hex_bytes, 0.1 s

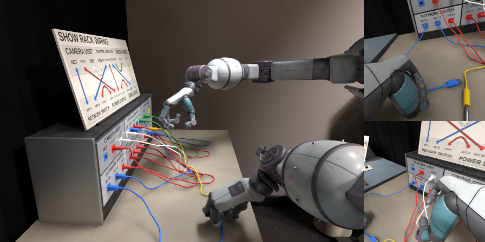R -12 271 884, 12 88 -46, -96 -1 -27, 21, tips 24 29 134, 25 87 135, 9 54 93. L 111 472 632, -7 94 33, 98 0 21, 0, tips 24 -48 132, 28 -67 135, 9 -55 83. Base. Camera 1275, 0 26 97, 100 1 0

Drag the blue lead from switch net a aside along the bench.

800800800800800800D30800800800800800800800800800800800800800800800F508008008008007F3802800800800800800800
